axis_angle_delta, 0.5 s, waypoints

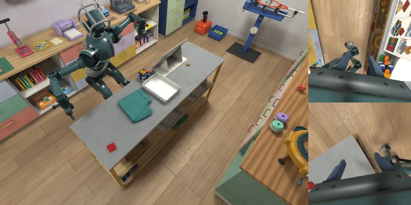R 105 -669 908, 1 -1 -100, -78 63 -1, 86. L 324 330 1053, 0 0 -100, 87 -50 0, 54. Base. Camera 1016 -1163 2114, -21 57 -80, 94 35 1

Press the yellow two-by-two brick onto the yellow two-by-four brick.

right position: 0.1 0.0 0.0; rotation: -0.07 0.99 0.13 0.1
left position: 0.0 0.0 0.0
base: 3.2 7.7 -16.5
